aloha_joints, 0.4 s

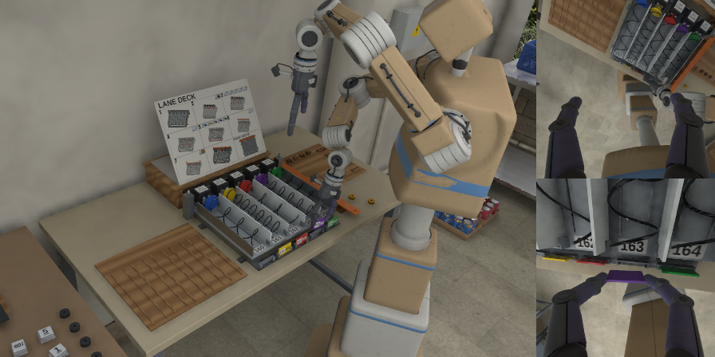R joints 64 3 -111 86 -54 -28 -73, 295 -30 69, 10 17 -98, -49 -85 -20, 50, tips 0 -33 146, 0 33 146. L joints 136 2 -116 81 -76 49 -106, 394 113 495, 0 0 -100, 0 -100 0, 126, tips 0 75 146, 0 -74 147. Torso joints 720. Base. Camera 165 1331 1105, 19 -81 -55, -95 -29 9
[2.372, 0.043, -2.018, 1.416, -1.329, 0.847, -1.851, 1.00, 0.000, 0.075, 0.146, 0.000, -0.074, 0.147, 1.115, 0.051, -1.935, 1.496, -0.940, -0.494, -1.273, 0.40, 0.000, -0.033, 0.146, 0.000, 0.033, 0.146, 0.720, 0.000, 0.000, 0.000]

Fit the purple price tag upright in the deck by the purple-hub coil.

[2.372, 0.044, -2.018, 1.416, -1.329, 0.846, -1.851, 1.00, 0.000, 0.075, 0.146, 0.000, -0.074, 0.147, 1.102, 0.057, -1.947, 1.482, -0.910, -0.500, -1.298, 0.28, 0.000, -0.016, 0.142, 0.000, 0.008, 0.140, 0.720, 0.000, 0.000, 0.000]
